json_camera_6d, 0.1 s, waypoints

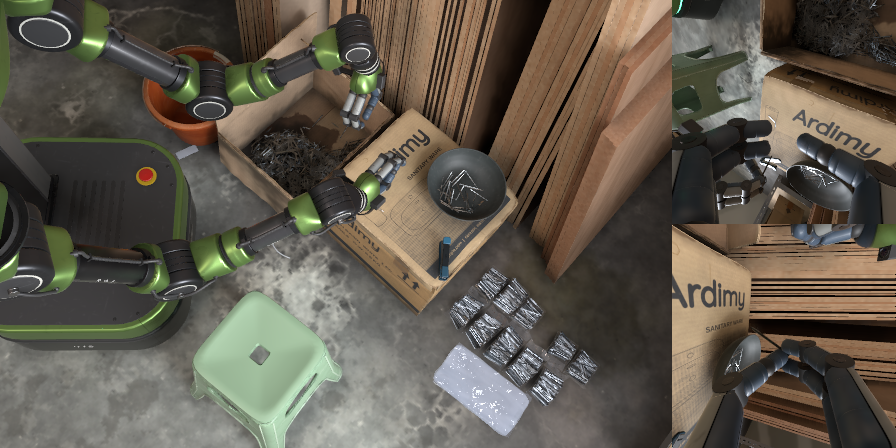R 134 -134 1422, 64 -60 49, 0 -63 -78, 0, tips 0 -4 144, 12 6 146, -12 4 145. L 56 -229 1466, -9 77 63, 53 -50 68, 24, tips 0 21 130, 12 -20 130, -12 -20 130. Camera 1678, 6 -36 -93
{"right": {"position": [0.134, -0.134, 1.422], "rotation": [-0.772, -0.497, 0.395, 0.004, -0.627, -0.779], "gripper": 0.000, "thumb": [0.000, -0.004, 0.144], "index": [0.012, 0.006, 0.146], "middle": [-0.012, 0.004, 0.145]}, "left": {"position": [0.056, -0.229, 1.466], "rotation": [-0.841, -0.397, 0.367, 0.533, -0.498, 0.684], "gripper": 0.024, "thumb": [0.000, 0.021, 0.130], "index": [0.012, -0.020, 0.130], "middle": [-0.012, -0.020, 0.130]}}

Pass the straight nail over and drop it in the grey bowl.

{"right": {"position": [0.173, -0.120, 1.430], "rotation": [-0.746, -0.224, 0.627, -0.214, -0.810, -0.545], "gripper": 0.000, "thumb": [0.000, 0.003, 0.142], "index": [0.012, -0.002, 0.143], "middle": [-0.012, -0.001, 0.143]}, "left": {"position": [0.057, -0.229, 1.466], "rotation": [-0.841, -0.399, 0.365, 0.533, -0.499, 0.683], "gripper": 0.024, "thumb": [0.000, 0.022, 0.129], "index": [0.012, -0.019, 0.130], "middle": [-0.012, -0.020, 0.130]}}
